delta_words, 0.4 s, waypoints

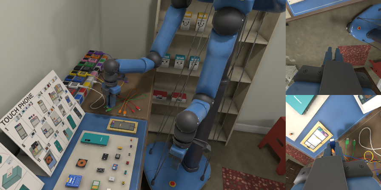R -116 684 919, 0 100 0, -78 0 63, 15. L 186 679 543, 0 100 0, 49 0 87, 13. Base. Camera 792, 4 55 83, 100 -8 0

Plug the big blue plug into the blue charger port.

R left 5 up 1 near 14 close 15 L right 0 B500500500
